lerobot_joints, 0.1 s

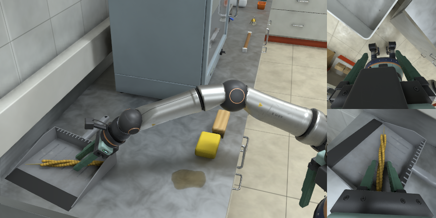R joints -60 145 16 44 -55 34 22, 680 -564 21, 61 -39 -69, -43 -90 13, 31. L joints 148 5 -108 75 -32 97 -116, 348 -6 196, 0 0 -100, 0 -100 0, 80. Torso joints 158. Camera 814 246 736, -38 -74 -56, -89 46 0
{"right_j1.pos": -60.2, "right_j2.pos": 145.4, "right_j3.pos": 16.4, "right_j4.pos": 44.3, "right_j5.pos": -55.5, "right_j6.pos": 34.2, "right_j7.pos": 22.2, "right_grip.pos": 39, "left_j1.pos": 147.8, "left_j2.pos": 5.4, "left_j3.pos": -108.4, "left_j4.pos": 75.0, "left_j5.pos": -32.5, "left_j6.pos": 97.3, "left_j7.pos": -116.4, "left_grip.pos": 100, "t1.pos": 157.8}

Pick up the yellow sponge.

{"right_j1.pos": -60.1, "right_j2.pos": 145.4, "right_j3.pos": 16.4, "right_j4.pos": 44.3, "right_j5.pos": -55.5, "right_j6.pos": 34.3, "right_j7.pos": 22.2, "right_grip.pos": 39, "left_j1.pos": 147.8, "left_j2.pos": 5.4, "left_j3.pos": -108.4, "left_j4.pos": 75.0, "left_j5.pos": -32.5, "left_j6.pos": 97.3, "left_j7.pos": -116.4, "left_grip.pos": 100, "t1.pos": 157.8}
